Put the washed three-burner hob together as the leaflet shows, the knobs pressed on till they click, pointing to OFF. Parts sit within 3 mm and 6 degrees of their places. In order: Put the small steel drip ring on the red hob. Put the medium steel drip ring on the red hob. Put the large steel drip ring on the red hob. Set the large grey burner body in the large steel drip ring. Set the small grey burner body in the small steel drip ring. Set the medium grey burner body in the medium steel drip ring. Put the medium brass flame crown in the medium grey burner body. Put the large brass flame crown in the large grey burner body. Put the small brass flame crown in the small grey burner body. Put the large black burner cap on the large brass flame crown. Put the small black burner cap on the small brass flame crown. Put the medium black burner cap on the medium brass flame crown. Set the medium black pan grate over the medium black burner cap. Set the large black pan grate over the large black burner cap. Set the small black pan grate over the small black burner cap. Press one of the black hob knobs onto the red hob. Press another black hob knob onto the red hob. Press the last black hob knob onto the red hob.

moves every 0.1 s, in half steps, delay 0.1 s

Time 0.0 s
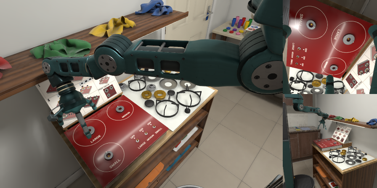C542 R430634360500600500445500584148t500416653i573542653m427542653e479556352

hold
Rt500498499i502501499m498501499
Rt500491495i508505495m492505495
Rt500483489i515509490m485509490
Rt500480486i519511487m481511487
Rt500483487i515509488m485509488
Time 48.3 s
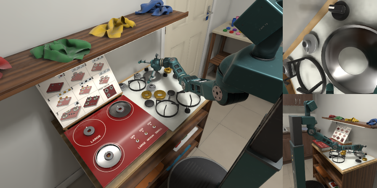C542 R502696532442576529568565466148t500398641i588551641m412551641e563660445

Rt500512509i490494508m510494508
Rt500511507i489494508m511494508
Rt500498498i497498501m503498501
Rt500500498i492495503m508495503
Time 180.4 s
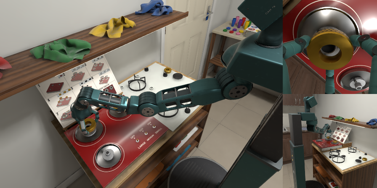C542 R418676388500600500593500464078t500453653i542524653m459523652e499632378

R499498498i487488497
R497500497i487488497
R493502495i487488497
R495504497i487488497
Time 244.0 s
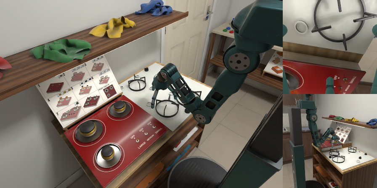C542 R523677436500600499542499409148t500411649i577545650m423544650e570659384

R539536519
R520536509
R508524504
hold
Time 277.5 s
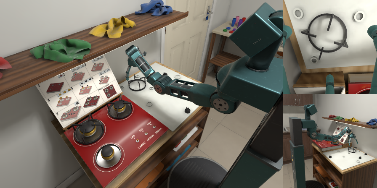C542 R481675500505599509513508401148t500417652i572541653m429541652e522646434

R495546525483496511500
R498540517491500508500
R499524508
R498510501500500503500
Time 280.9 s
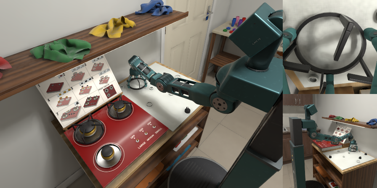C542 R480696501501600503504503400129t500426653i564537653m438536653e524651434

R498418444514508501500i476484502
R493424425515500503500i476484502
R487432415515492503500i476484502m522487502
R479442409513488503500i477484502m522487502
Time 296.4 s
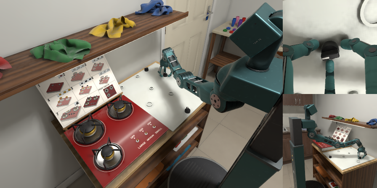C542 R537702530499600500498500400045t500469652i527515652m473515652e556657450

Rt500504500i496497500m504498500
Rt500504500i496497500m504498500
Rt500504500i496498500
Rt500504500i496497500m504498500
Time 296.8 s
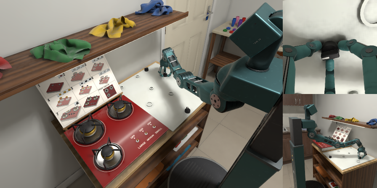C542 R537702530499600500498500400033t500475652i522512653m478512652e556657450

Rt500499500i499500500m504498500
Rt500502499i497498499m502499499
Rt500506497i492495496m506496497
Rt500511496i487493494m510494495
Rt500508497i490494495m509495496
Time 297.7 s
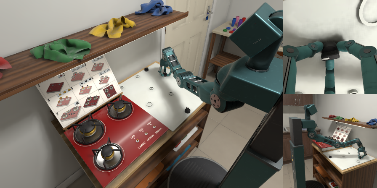C542 R536698530500600501498501400030t500477652i520512652m480512652e556656450

R478440479508496494500
R468430462512494493500m509494496
R461426444515494490500t500508497i489493495m510494495
R458430428518496490500t500509497i487492494m512493495
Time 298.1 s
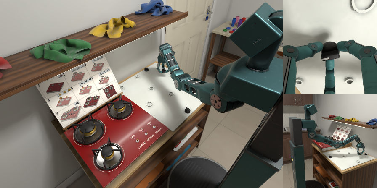C542 R530684521505599511502511401030t500477652i520512652m480511652e551661446

R461438415516498492500t500510496m512493494
R469448406515500496500
R474452402513500500500
R477460400513500503500i486492493
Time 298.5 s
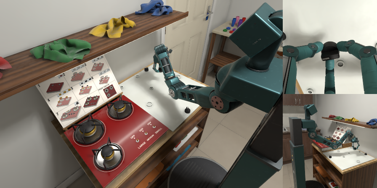C542 R523673503507597523503523403029t500477652i520512652m480511652e543670437

R477464397511500504500
R473466395511500507500
R470466398512500508500
R462466401512500511500
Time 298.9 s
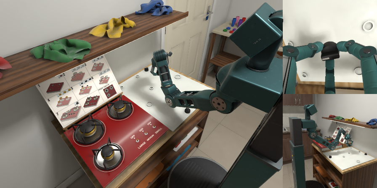C542 R518666482501595532501532405029t500477652i520512652m480511652e537676427

R458470405509498511500
R464488416506498508500
R475512430503496503500
R489530452497496500500
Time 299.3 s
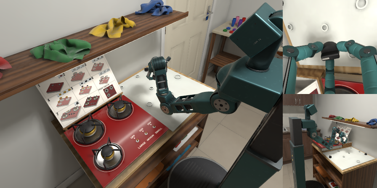C542 R511665465495593536502536407029t500477652i520512652m480511652e530679416

R498532473495496497500
R502522490
R500508497497498497500
hold
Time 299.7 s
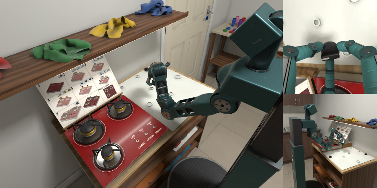C542 R511669463497594534504534406029t500477652i520512652m480511652e531683413

hold
hold
R501496502
R501488502e502488499
R500478500e502478499
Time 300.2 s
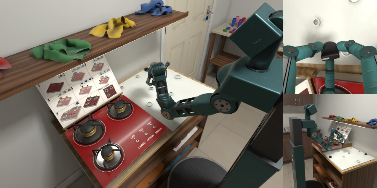C542 R511667463497594534504534406029t500477652i520512652m480511652e531681414

R500470500e503470497
R500462500e502464499
R500454500e498454501
R500446500e494450502
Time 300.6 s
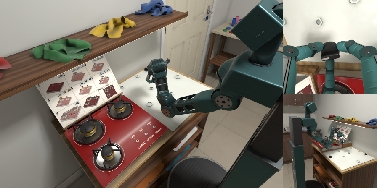C542 R511661463497594534504534406029t500477652i520512652m480511652e531674414

R500446500e493448504
R500450500e497452503
R500456500e500458500
R500458500e502458499
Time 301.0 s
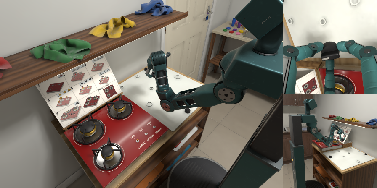C542 R511650463497594534504534406029t500477652i520512652m480511652e530663414

R500456500e502456499
R500454500i487491493e502456499
R500454500i487491493e500454500
R500456500i487491493e502458499
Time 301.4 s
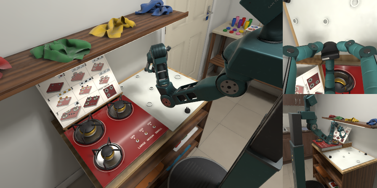C542 R511641463497594534504534406029t500477652i520512652m480511652e530654414

R500456500i487491494e500456500
R500458500i487491494e502458499
R500454500i487491494e500456500
R500454500i487491493e499454498
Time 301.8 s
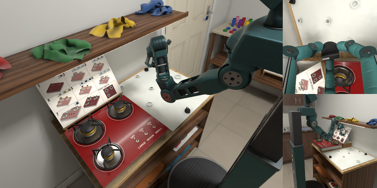C542 R511632463497594534504534406029t500477652i520512652m480511652e530645414

R500452500i487491493e497454500
R502456499i487491493e500458500
R500456500i487491493e500458500
R500456500i487491493e500458500
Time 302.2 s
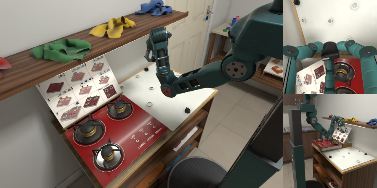C542 R511621463497594534504534406029t500477652i520511652m480511652e530636414

R500456500i487491494e500458500
R500458500i487491494e502458499
R500458500i487491494e502458499
R500458500i487491493e502458499
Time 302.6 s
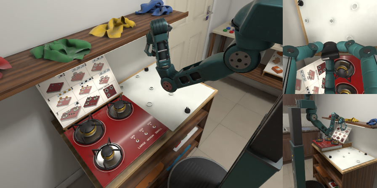C542 R511613463497594534504534406029t500477652i520512652m480511652e530627414

R500458500i487491493e502458499
R500454500i487491493e500456500
R500456500i487491493m512493494e500456500
R500460500i487491494e503460497
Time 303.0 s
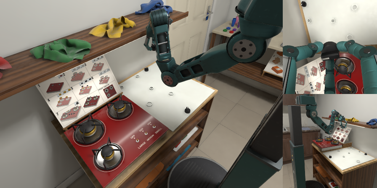C542 R511603463497594534504534406029t500477652i520511652m480511652e530617414

R500470500i487491494e508468494
R500480500i487491494e506478495
R502490499i487491493
R500496500i487491493
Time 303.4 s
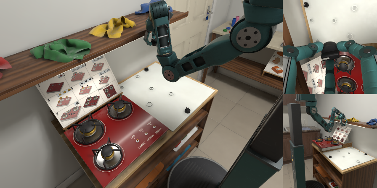C542 R511599463497594534504534406029t500477652i520512652m480511652e531613413

Ri487491493
Ri487491493
Ri487491493
Ri488491493
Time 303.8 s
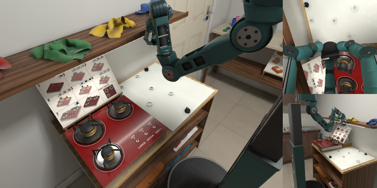C542 R511599463497594534504534406029t500477652i520512652m480511652e531613413

R496492498501502502500i488491494
R489482496502502506500i488491494
R476484484502500509500i488490494
R465496467500498510500i488490494
R455514446498496510500i488490494
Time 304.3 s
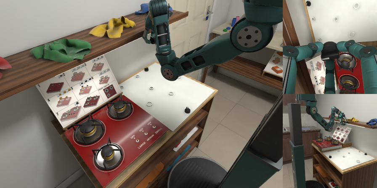C542 R506596460492593535502535406029t500477652i520512652m480511652e528611411

R451530432495494509500i488490494
R452542423492494509500i488490494
R458548421492494509500t500506498i492493496m508495497
R464552418491494508500i492493496
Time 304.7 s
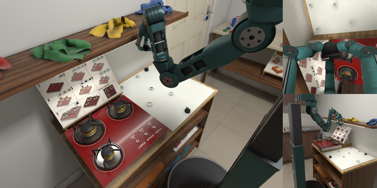C542 R497604445485594530504531405029t500477652i520512652m480511652e528617400

R466554419492492506500i492493496
R469554419491494505500i492493496
R469554419491494505500i492493496
R468554420490494503500i492493496
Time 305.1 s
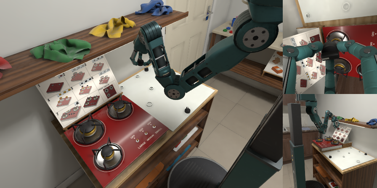C542 R490616428479595524507526404030t500477652i520512652m480511652e532624388

R468556420488494502500i492493496
R468558420487496500500t500507497i491492496m509494496
R467558423487496500500i491492496
R469560425489498499500i491492496m509494496
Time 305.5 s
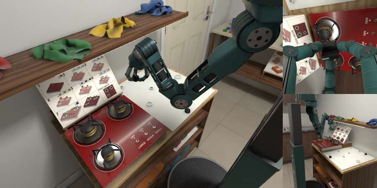C542 R484626413478596517509519402030t500477652i520512652m480511652e537628380

R470562423489498499500t500508497i490491495m510494495
R473564424489500496500i490491495
R474566425489500496500i490491495m510493495
R478568427489502493500t500509497i488490494m511493495
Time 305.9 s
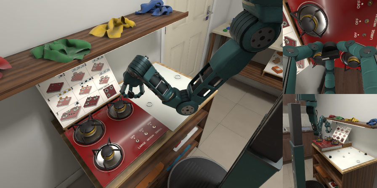C542 R478639397480598510510512401029t500477652i520512652m480511652e540630374

R485572429489504493500t500510496i488490493m512492494
R493576433491504492500i488490493
R500580435492506491500i488490494
R510582440494508489500i488490494
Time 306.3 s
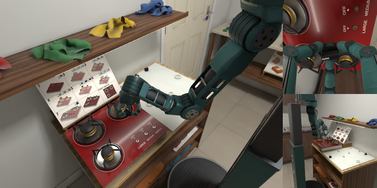C542 R475657381487599504507505400029t500477652i520512652m480511652e543631369

R519586448495510488500i488490494
R528584461495510488500i488490494
R531574474495510488500i488490494
R528560487497508490500i488490494
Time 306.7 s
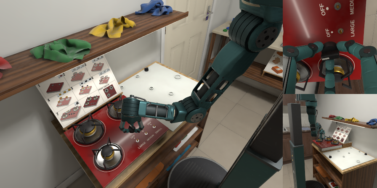C542 R481674372496600501500501400029t500477652i520512652m480511652e546632367

R520546496499506493500i488490494
R513530500499504496500i488490494
R504512499i488490494
Ri488490494
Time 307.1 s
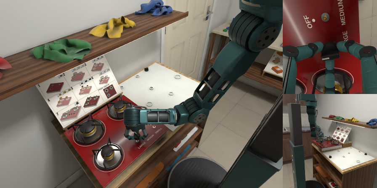C542 R484681371499600501497501400029t500477652i520512652m480511652e548633368

Ri488490494
Ri488490494
Ri488490494
R500500500i488490494
R499502496i488490494
R498504491500498500500i488490494
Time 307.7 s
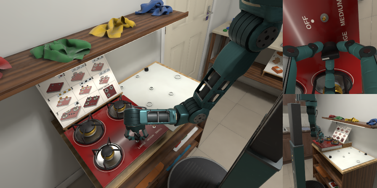C542 R484681371499600501497501400029t500477652i520512652m480511652e547633367

R498506491i488490494
Ri488489494
R500506500i488489494
R500510503i488489494
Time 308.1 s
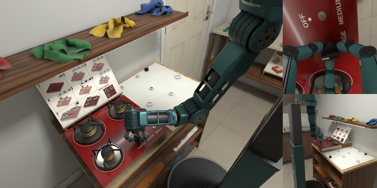C542 R483682370499600501498501400029t500477652i520512652m480511652e547633367

R501512502i488489494
R500512500i488489493
R500512500i488489493
R500512500i488489493
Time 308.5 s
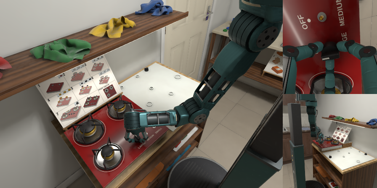C542 R483685370499600501498501400029t500477652i520512652m480511652e548633367

R500510500i488489494
R500506500i488489494
Ri488489494
Ri488489493
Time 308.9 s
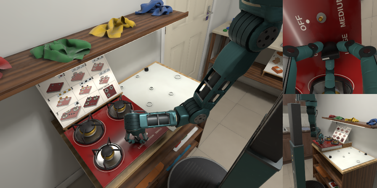C542 R483686370499600501498501400029t500477652i520512652m480511652e548633367

R500500500i488489493
Rt500511495i486488492m514491493
Rt500520490i475482484m525485485
Rt500529484i465477473m534480474
R500506500t500529483i465477472m535480473
R500512500t500525487i469479478m530482479
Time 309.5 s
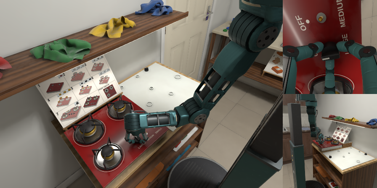C542 R483686370499600501498501400027t500478651i520511652m482511651e548633367

R500518500t500521489i473481481m526484483
R500524500t500524488i469479478m529483480
R500528500t500527485i466477474m532481476
R500530500t500528484i464479473m534481475
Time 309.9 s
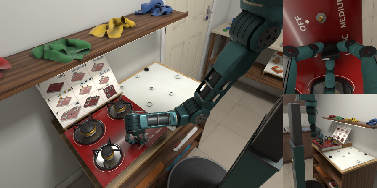C542 R483687370498600501498501400027t500478651i520511651m482511651e547633367

R500534500
R500536500
hold
hold
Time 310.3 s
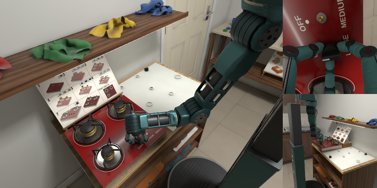C542 R483687370498600501498501400027t500479650i520512650m482510650e547632367

R500526500
R500516500
R500504500
R502494499
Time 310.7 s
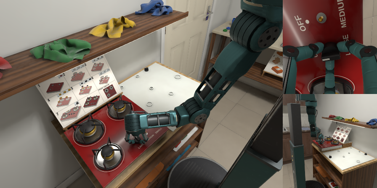C542 R483687370499600501498501400027t500479651i520512651m482510650e547633367

R502492499
hold
hold
R500496500t500518492i476486487m522487487
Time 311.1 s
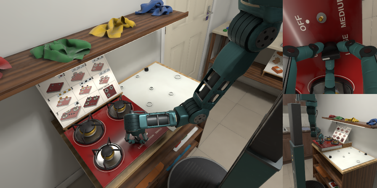C542 R483687370499600501498501400027t500479651i520512651m482511651e548633367

R500498500t500503499i495497499m504498499
Rt500499500i501500500m499500500
Rt500499500
Rt500499499i501501499m499501499
Rt500498499i501501499m499501499
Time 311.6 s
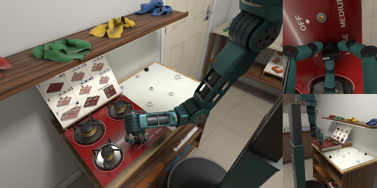C542 R483687370499600501498501400033t500476651i523513652m479512651e548633367

Rt500497499i502501499m497501499
Ri502501500m498501500
R500498500t500498500i503501500m497502500
R500486500t500497501i502501501m496502501
R498470501501500502500t500497501i502501501
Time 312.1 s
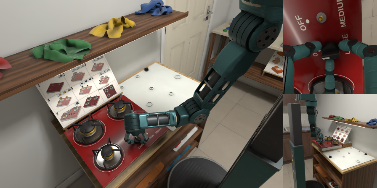C542 R483685370499600501498501400040t500472651i525515651m476514651e548633367

R492454506499502506500t500497501i502501501m497502501
R485446513496508511500t500498501m498501501
R474456532491526523500
R468470550487542531500
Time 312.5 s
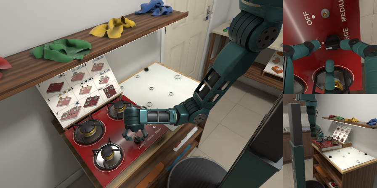C542 R481677372493600499494499400045t500469652i527515652m474515652e547633369

R470482564485550536500t500499500
R472484567484554537500
R479488569484556534500
R486488571486556533500
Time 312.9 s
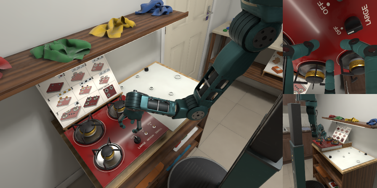C542 R474672385467594496461482410046t500468652i527515652m473515652e550634374

R492486575486556533500
R499486577486556533500
R503488578486558530500
R510488580487558529500
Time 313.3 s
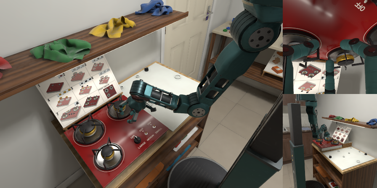C542 R472669400446584504436461434046t500468652i527515652m473515652e554635379

R515488581487560529500
R521486581487560529500
R528488581486560527500
R535490580488560526500
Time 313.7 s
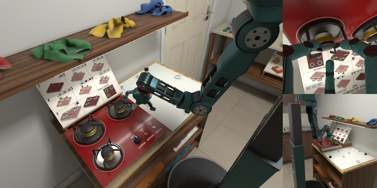C542 R476666420435572524424440474046t500468652i527515652m473515652e559637382

R541492578488560526500
R547494575488560526500
R553494573488560526500
R557496569486560524500
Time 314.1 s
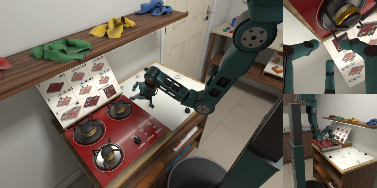C542 R484665434436564543432427507046t500468652i527515652m473515652e565638383

R562498565486562524500
R567502559486562524500
R572504555486562524500
R575504550485560523500
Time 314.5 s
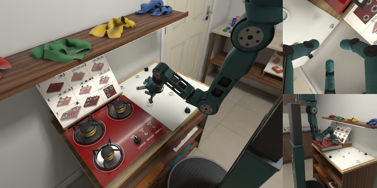C542 R497664448449559563456419540046t500468652i527515652m473515652e570639382

R577508543485560523500
R578510537485560523500
R578514529484562521500
R579514523484562521500
